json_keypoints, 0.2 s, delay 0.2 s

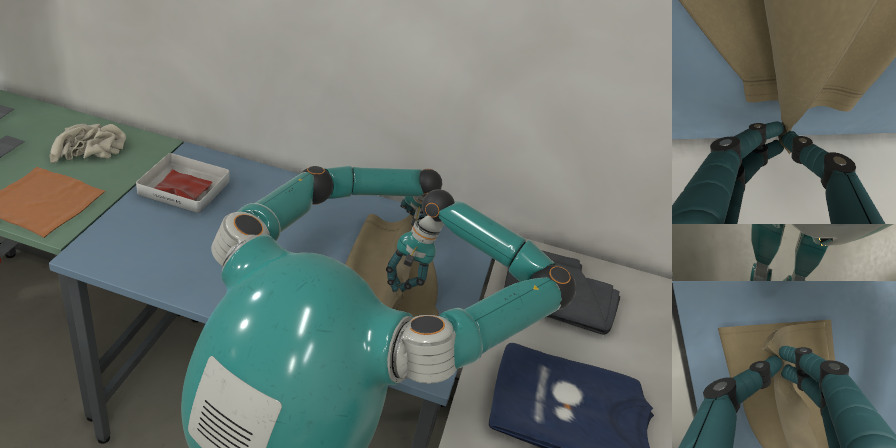R 351 -20 970, -19 16 -97, -26 94 21, 0, tips 0 -11 145, 12 2 147, -12 3 146. L 725 148 897, 48 31 -82, -37 92 14, 0, tips 0 6 146, 12 -9 147, -12 -7 147. Base. Camera -826 -578 2093, 67 43 -60, 59 -80 9
{"right": {"points": [373.5, -39.8, 1086.5, 353.5, -29.5, 968.3, 348.3, -10.6, 972.5], "thumb": [0.0, -10.8, 144.8], "index": [11.5, 2.5, 146.8], "middle": [-11.5, 3.4, 146.1]}, "left": {"points": [667.8, 110.4, 995.2, 721.6, 157.2, 898.2, 729.0, 138.8, 895.4], "thumb": [0.0, 6.2, 146.0], "index": [11.5, -8.7, 146.8], "middle": [-11.5, -7.2, 147.4]}, "base": [0.0, 0.0, 0.000]}

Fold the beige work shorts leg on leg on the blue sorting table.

{"right": {"points": [381.4, -72.3, 1057.8, 358.5, -52.4, 941.2, 353.8, -33.8, 947.0], "thumb": [0.0, 3.4, 138.1], "index": [11.5, -10.2, 140.1], "middle": [-11.5, -7.8, 140.5]}, "left": {"points": [672.8, 96.8, 983.8, 724.0, 149.3, 888.4, 732.0, 131.3, 884.8], "thumb": [0.0, -3.5, 141.4], "index": [11.5, -2.2, 144.1], "middle": [-11.5, 0.7, 143.8]}}
